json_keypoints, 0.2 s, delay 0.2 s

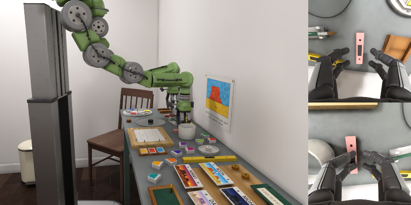R 564 50 29, -1 7 -100, -17 98 7, 14, tips 18 -15 146, 18 14 146, -18 15 146, -18 -15 146. L 535 356 65, 0 0 -100, -29 96 0, 49, tips 18 33 147, 18 -32 146, -18 -33 147, -18 33 146. Base. Camera 381 -1184 413, 2 98 -20, 100 -2 1
{"right": {"points": [565.6, 41.4, 149.1, 567.2, 33.1, 28.2, 561.6, 66.4, 30.6], "thumb": [18.4, -15.5, 145.6], "index": [18.4, 14.4, 145.7], "middle": [-18.4, 14.6, 145.6], "ring": [-18.4, -14.6, 145.6]}, "left": {"points": [534.8, 356.2, 185.2, 524.6, 388.9, 65.1, 545.0, 322.5, 65.4], "thumb": [18.5, 33.1, 146.8], "index": [18.4, -32.4, 146.3], "middle": [-18.4, -33.0, 146.6], "ring": [-18.4, 32.8, 146.5]}, "base": [0.0, 0.0, 0.000]}

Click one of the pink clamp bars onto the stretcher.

{"right": {"points": [570.7, 51.4, 146.7, 572.8, 39.7, 25.6, 566.0, 79.6, 28.4], "thumb": [18.4, -18.3, 146.5], "index": [18.4, 18.5, 146.7], "middle": [-18.4, 18.3, 146.5], "ring": [-18.4, -18.2, 146.5]}, "left": {"points": [534.9, 356.2, 185.1, 524.7, 389.2, 65.0, 545.2, 322.2, 65.3], "thumb": [18.5, 33.0, 146.8], "index": [18.4, -32.2, 146.7], "middle": [-18.4, -32.9, 146.2], "ring": [-18.4, 33.1, 146.0]}}
